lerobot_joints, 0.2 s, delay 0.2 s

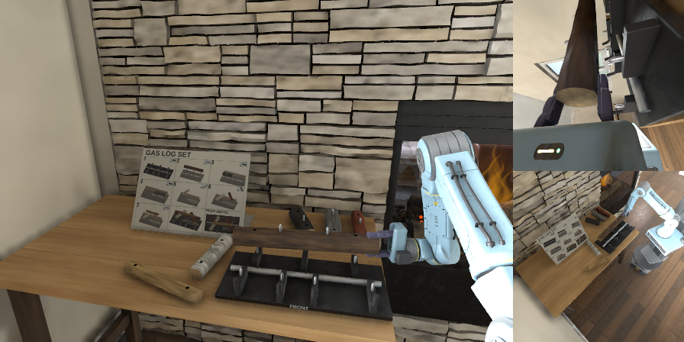R joints 57 57 -16 110 34 131 52, 386 -332 86, 82 57 -2, -1 -3 -100, 47. Torso joints 487. Base. Camera 189 520 615, 52 -78 -33, -84 -55 -2
{"j1.pos": 57.1, "j2.pos": 57.3, "j3.pos": -16.1, "j4.pos": 110.4, "j5.pos": 34.3, "j6.pos": 131.4, "j7.pos": 52.2, "grip.pos": 65, "t1.pos": 487.1, "forward.pos": 0.0, "left.pos": 0.0, "turn_left.pos": 0.0}

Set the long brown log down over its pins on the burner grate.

{"j1.pos": 59.6, "j2.pos": 59.4, "j3.pos": -13.3, "j4.pos": 110.3, "j5.pos": 33.4, "j6.pos": 133.1, "j7.pos": 49.4, "grip.pos": 51, "t1.pos": 487.9, "forward.pos": -0.2, "left.pos": -0.1, "turn_left.pos": 0.0}
